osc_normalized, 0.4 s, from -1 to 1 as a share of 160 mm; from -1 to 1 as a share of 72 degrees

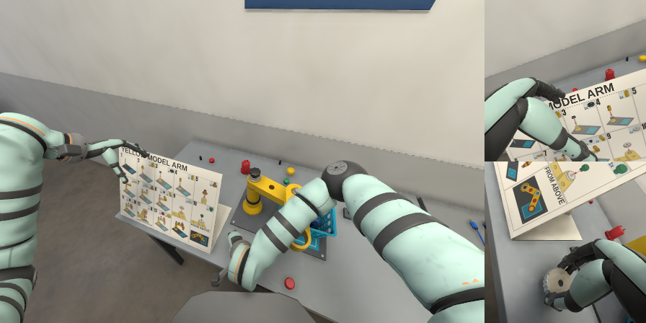R 301 35 34, 0 0 -100, 96 26 0, 36, tips 13 14 105, 20 62 105, 5 64 105. L 419 309 309, -4 -42 -91, -100 9 0, 81, tips 13 10 103, 18 -89 104, 3 -90 105. Base. Head 2 40. Camera 115 4 631, 72 2 -70, 3 -100 0

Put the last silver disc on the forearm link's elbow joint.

[0.019, -0.011, 0.532, 0.001, -0.006, 0.098, 0.48, 0.005, 0.010, -0.001, 0.003, -0.005, -0.001, 0.001, -0.006, 0.000, -0.002, 0.001, 0.001, 0.000, 0.000, 0.000, -1.00, 0.000, 0.000, 0.000, 0.000, 0.000, 0.000, 0.000, 0.000, 0.000, 0.000, 0.000, 0.000, 0.000, 0.000]
